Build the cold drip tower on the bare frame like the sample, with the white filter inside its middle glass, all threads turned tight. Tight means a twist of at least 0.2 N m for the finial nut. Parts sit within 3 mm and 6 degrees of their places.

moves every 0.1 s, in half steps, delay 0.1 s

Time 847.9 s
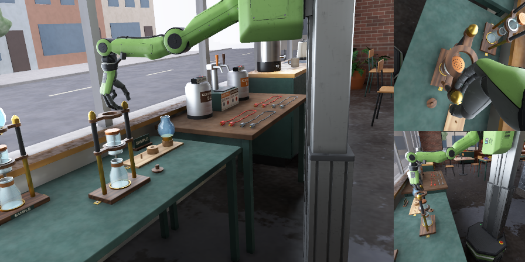C517 R419564582535580548449559438035t515522624i524572625m506571625r490541566e482510560

R512502495498386496500
R514502499500386497500
R514500502500388500500
R513502506500390500500
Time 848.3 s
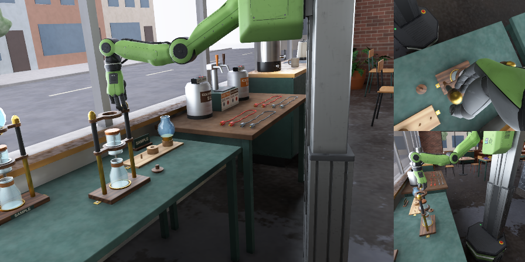C517 R420565582488580558515560421035t515522624i524572625m506571625r490541566e487520557

R513502509501392499500
R511502512503394500500
R508502510503414500500
R503502508501436499500
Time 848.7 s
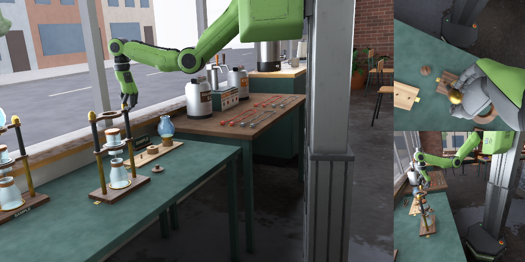C517 R421565583451580536564561453035t515522624i524572625m506571625r490541566e493527557

R500502506501464499500
Rt500503500i500497500m500498500
R501500501t500504500i500496500m500496500
Ri500496500
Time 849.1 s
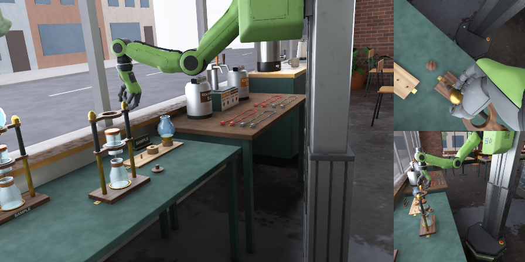C517 R421565583446580528571560465031t515524624i524569625m506570625r490541566e494528558

Rt500503500i500496500m500496500
Rt500503500i500496500m500496500
Ri500496500m500501500
Rt499499500i500496500
Rt500503500i500499500m500498500
R497500500500502500500t500507499i499498499m500496499r500500498
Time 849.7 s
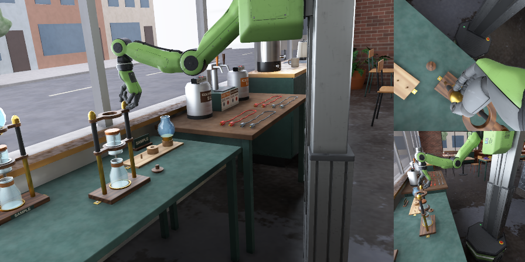C517 R421565583446580528571560464025t515526624i524564626m506568625r490540566e494528558

R497500497500520500500i499497499m500495499r500500497
R496500496499544501500i499496499
R493502493497572500500m500495499r500500497
R488502492497594500500
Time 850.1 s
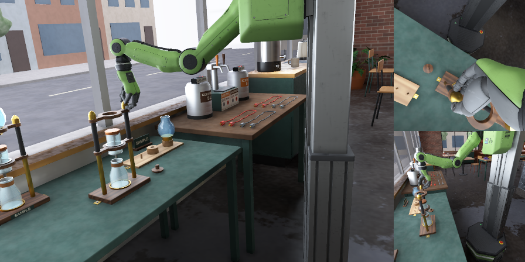C517 R421565583454580539561560448023t514528624i524564625m506567625r490541563e493527558

R485502492499606501500t502506499i500498500
R484502497500610500500
R484502499500612500500r500500501
R485502502501612501500m500494498
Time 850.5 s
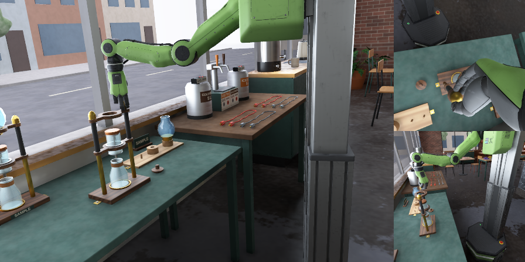C517 R420565582496580559506559420023t514528624i524564626m506567626r490541561e487519557

R486502506502614504500
R489502509502614507500
R491502510502616507500
R494502513499616507500
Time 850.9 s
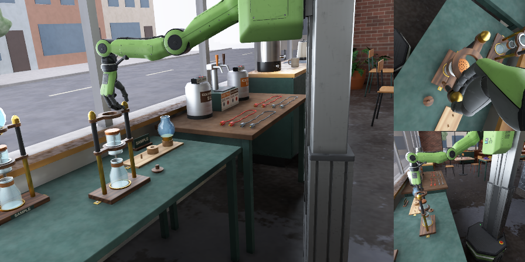C517 R419565582540581544442559444022t514528624i524563626m506567625r490541562e482509560

R497502516499616507500
R501504517499616507500t503506498
R504504517497616506500
R508504515497618503500
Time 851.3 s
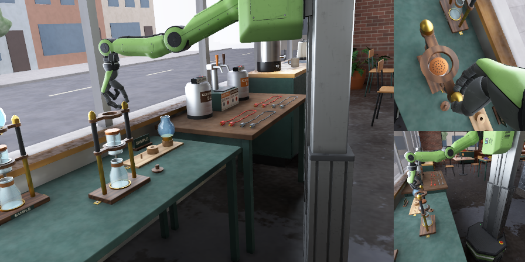C517 R418565584554584492418554518021t515529624i524563625m506567625r490541562e482508565

R511504512497616503500
R512504511497614503500
R515504508499614501500
R517504505497614500500
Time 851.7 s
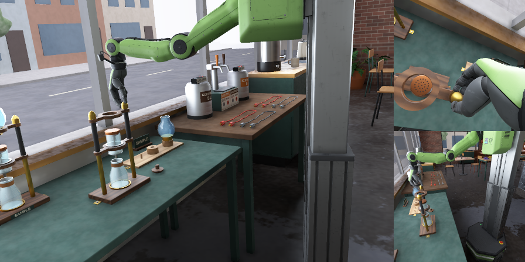C517 R419565585526585453459553574021t515529624i524563625m506567625r490541562e487515567

R517504502497612500500
R515504498497610500500
R515504495499608501500
R514504491499608504500
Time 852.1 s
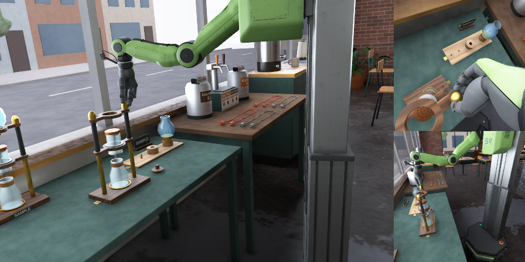C517 R420565585487584447518554582021t515529624i524563626m506567625r490541562e491521567

R512504489499608504500
R509504487497606506500t500505499i499498499m500496499
R508504485497606506500
R505504483496604504500
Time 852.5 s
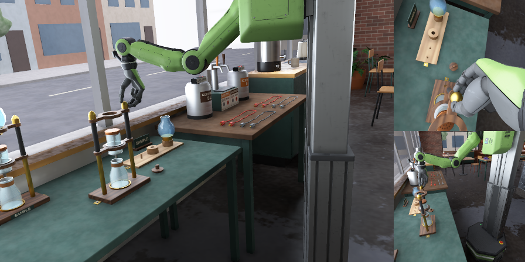C517 R421565585446582479573558537021t515528624i523562625m507567625r490541562e496528563

R501504484496586504500
R498504487497564503500
R497504492499536501500
hold
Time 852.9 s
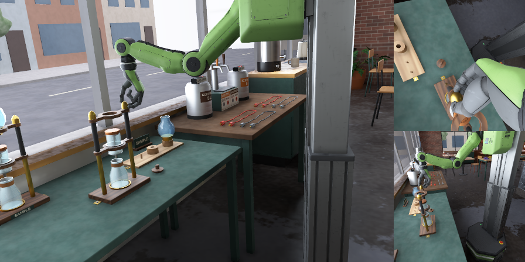C517 R422565584440580505580560498021t515528624i523562625m507566625r490541562e496529560

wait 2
Rt500503499i500501500m500498499r500500501
Rt500498500i500506500m500502500r500500502
Rt500494501i501509501m500505501r500500503
R497502497t500494501m500505501r500500503
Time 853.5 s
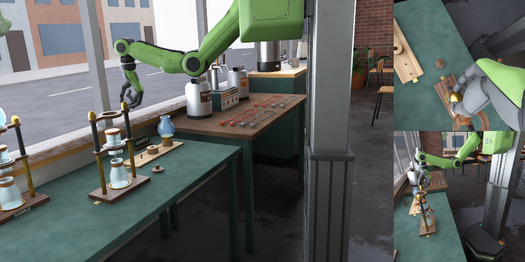C517 R422565584440580506580560496023t515528624i523564625m507567625r490541563e496529560

hold
Ri500504500m500503500
Ri500504500
Ri500505500m499502500
